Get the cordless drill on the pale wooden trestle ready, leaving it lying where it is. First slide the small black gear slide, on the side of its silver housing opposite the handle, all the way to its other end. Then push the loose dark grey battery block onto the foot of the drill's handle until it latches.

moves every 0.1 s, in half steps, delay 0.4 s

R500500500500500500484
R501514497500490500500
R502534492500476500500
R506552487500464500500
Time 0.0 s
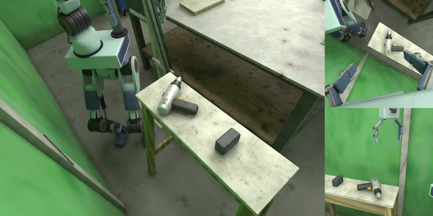C552 R474580395501600500599499490138e406519450

R506562484500454500500
R506566484500450500500
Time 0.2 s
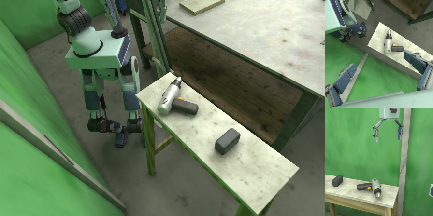C552 R474581395501600500600499493132e406519450

R505568482500450500500
R505568482500450500500
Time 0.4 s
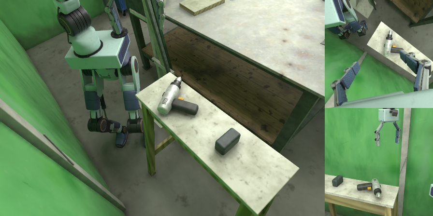C552 R474587393501600500600499506122e407519449

R506568484500450500500
R506566484500450500500
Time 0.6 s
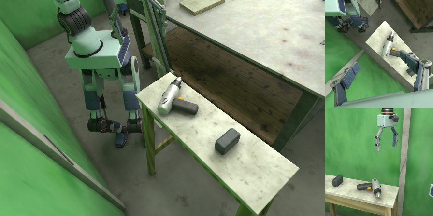C552 R475594392501600500597499525122e408520448

R505566482500450500500
R505568482500450500500
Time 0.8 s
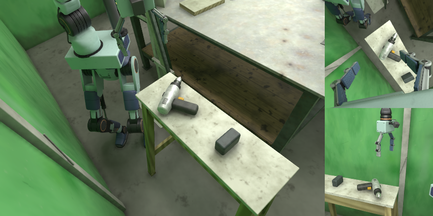C552 R476602389500600500590500543122e410521446

R507568481499450498500
R506568484499450498500
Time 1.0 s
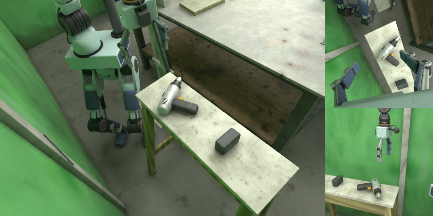C552 R477609388500600500581500559122e411522443

R506566484500452500500
R506564484500452500500
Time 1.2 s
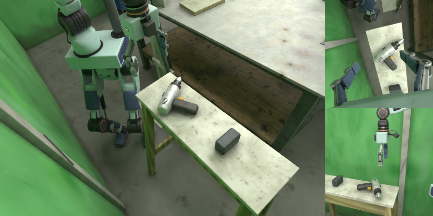C552 R477617386500600500568500573122e414523440

R506562484499454498500
R504554488499460498500
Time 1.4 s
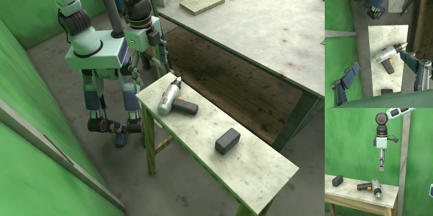C552 R478624384500600500553500585122e415524437

R502542489500470500500
R502526492500480500500
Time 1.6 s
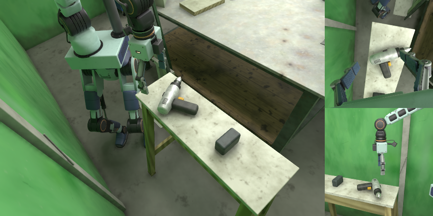C552 R479632382499600500536500593122e418526433

R502510496
hold
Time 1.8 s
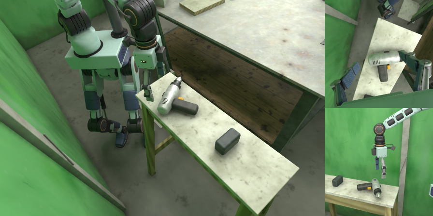C552 R479638380500600500521500598122e419528430

hold
R500504500
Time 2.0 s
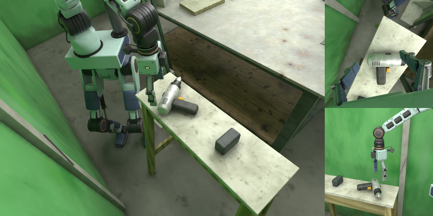C552 R480641379500600500513500599122e420530428

R497524499
R496546498
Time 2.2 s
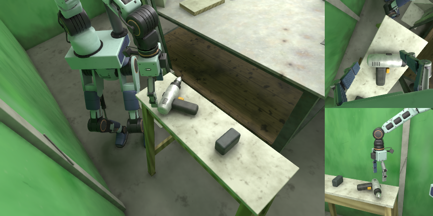C552 R480641379500600500512500599122e420530428

R498554497500502500500
R501548497
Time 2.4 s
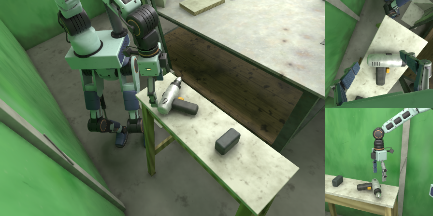C552 R480641379500600500512500599122e420530428

R504538499
R508526497
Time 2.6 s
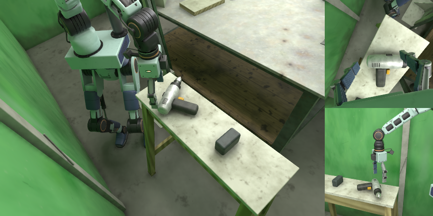C552 R479646379500600500512500599122e421531426

R506512498
hold
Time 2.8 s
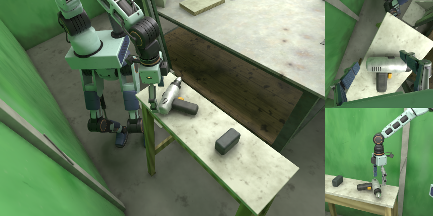C552 R479652379500600500513500599122e423533424

R500500500
hold
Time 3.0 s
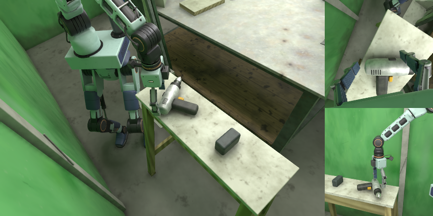C552 R480655378500600500513500599122e425534423

R500500500500500500461
hold
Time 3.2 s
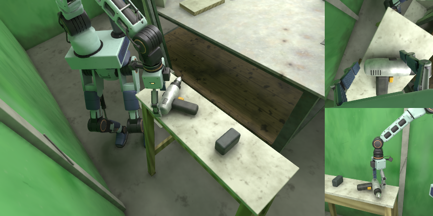C552 R480655378500600500513500599122e425534423

hold
hold
hold
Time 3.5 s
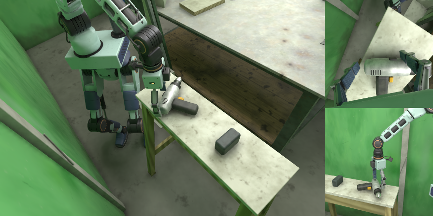C552 R480655378500600500513500599121e425534423

hold
hold
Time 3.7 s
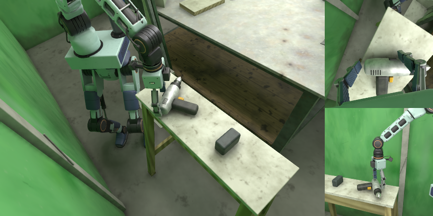C552 R480655379500600500513500599100e425534423

hold
R500500500
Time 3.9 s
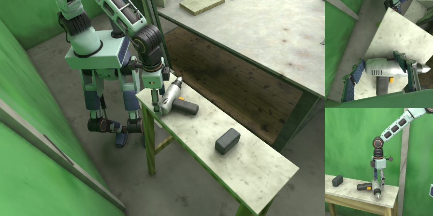C552 R480655378500600500513500599087e425534423

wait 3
R500500500500500500517
hold
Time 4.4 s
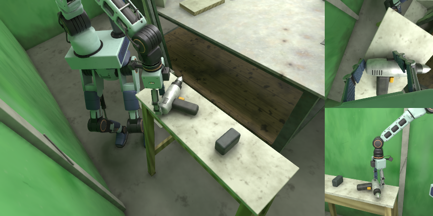C552 R480655378500600500513500599087e425534423

hold
hold
R500490500
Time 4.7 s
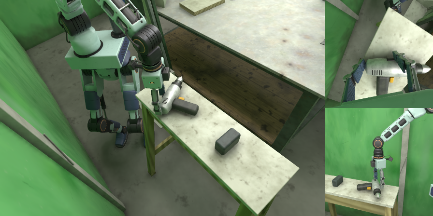C552 R480655378500600500513500599089e425534423

R501462502
R507436500502502499500
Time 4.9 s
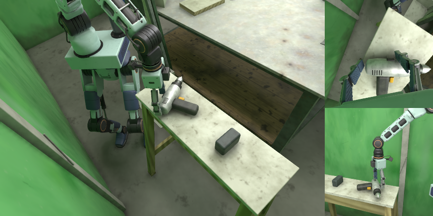C552 R480655378500600500513500599104e425534423

R520424494500510500500
R542438484500518500500
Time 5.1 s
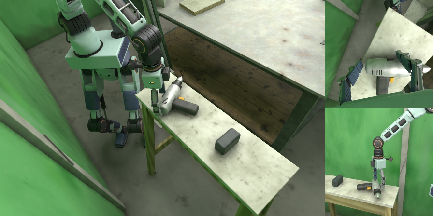C552 R480654378500600500513500599104e424534423

R569468478500522500500
R585494473501526502500
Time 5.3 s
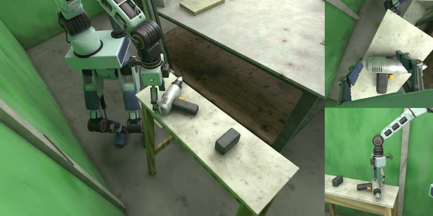C552 R481647378500600500514500599104e422532425

R592506473500526500500
R580514476500522500500
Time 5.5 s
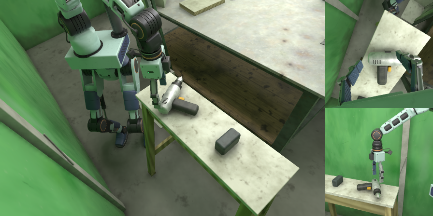C552 R485640377501600500520500598104e423532426

R551528483499512498500
R525534491499506498500
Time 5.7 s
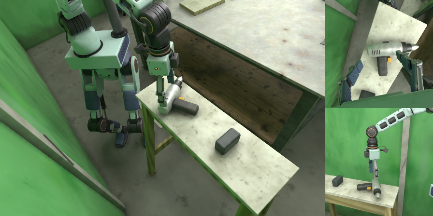C552 R494638374500600500530500596104e429536423

R511520498
hold
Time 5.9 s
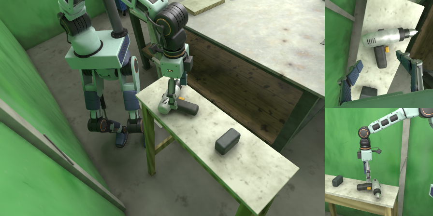C552 R503640371500600501538499593104e436543420

hold
hold
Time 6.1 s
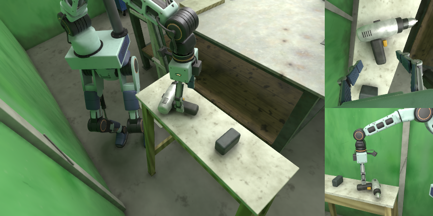C552 R506644370500600501540500592104e439546418

R496518501500502500464
R493536500
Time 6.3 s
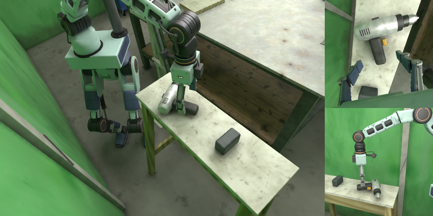C552 R507644370500600500540500592104e439546418

R494544499500502500500
R500538500
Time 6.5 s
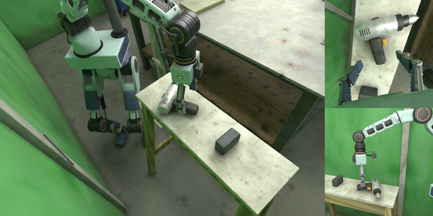C552 R507644370500600500540500592104e439546418

R500528500
R500522500
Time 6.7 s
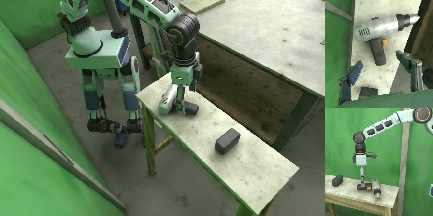C552 R506648370500600500541500591096e439547418

R498512501
hold
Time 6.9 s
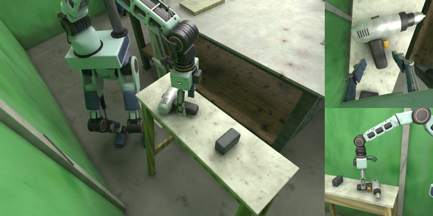C552 R506652370500600500542500591069e440548417

hold
hold
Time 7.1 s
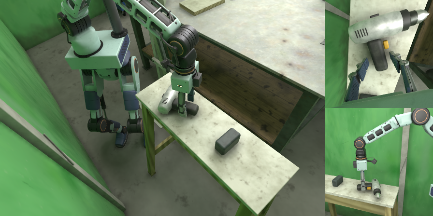C552 R506655370500600500542500591068e441549417

R500500500500500500462
hold
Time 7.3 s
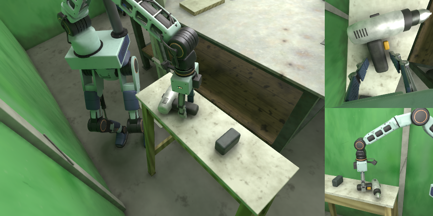C552 R506655370500600500542500591068e441549417

hold
hold
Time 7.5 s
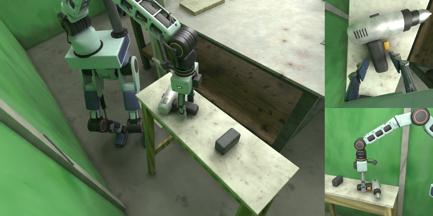C552 R506655370500600500542500591068e441549417

hold
hold
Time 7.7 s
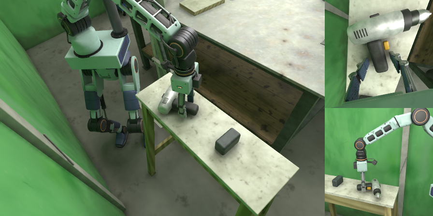C552 R506655370500600500542500591058e441549417

hold
hold
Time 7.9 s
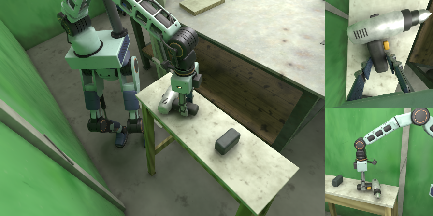C552 R506655370500600500542500591042e441549417

R508498504500486500500
R514498510500470500500
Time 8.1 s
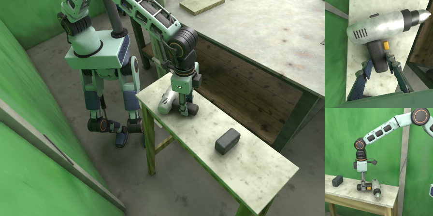C552 R506655370500600500542500591041e441549417

R517498515500458500500
R517498518500454500500
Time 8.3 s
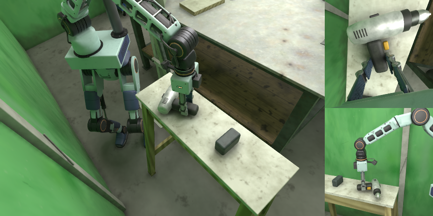C552 R506655370500600500542500591041e441549417

R518498520500450500500
R517498522500450500500
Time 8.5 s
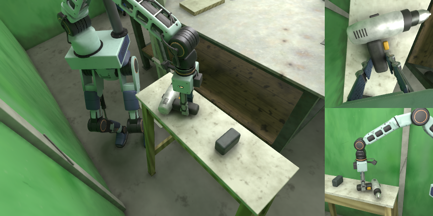C552 R507655372500600500531500595041e441549416

R514498522500452500500
R514498522502452499500
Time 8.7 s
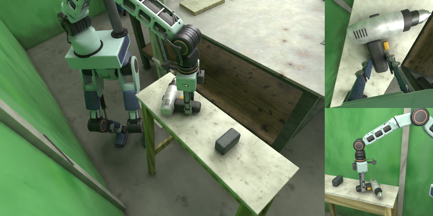C552 R509655373500600500514500599041e441550416

R512498521500452500500
R511498524500452500500
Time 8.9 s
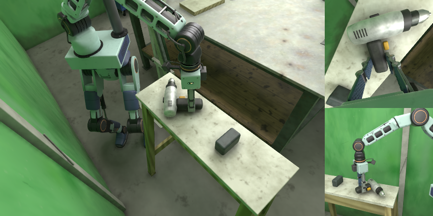C552 R511655376500600500495500600041e442550416

R508498523500456500500
R507498517500458500500
